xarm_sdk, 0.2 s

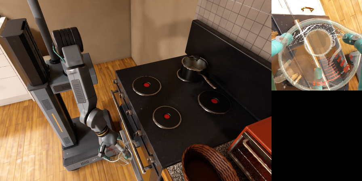R 173 -621 871, 30 -31 -90, -45 78 -42, 96, tips 0 -56 146, 50 31 146, -45 30 147. Camera 113 -1005 1656, 26 67 -69, 93 -36 0
arm.set_servo_cartesian([173.0, -621.0, 870.6, -154.9, 5.6, -147.3])
arm.set_gripper_position(576)
arm.move_thumb(0.0, -55.6, 146.3)
arm.move_index(49.9, 30.8, 146.2)
arm.move_middle(-45.4, 29.7, 146.6)

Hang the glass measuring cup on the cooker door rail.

arm.set_servo_cartesian([169.7, -625.1, 824.9, -154.8, 9.5, -151.7])
arm.set_gripper_position(487)
arm.move_thumb(0.0, -45.4, 146.3)
arm.move_index(23.3, 18.2, 143.2)
arm.move_middle(-18.6, 19.4, 141.6)
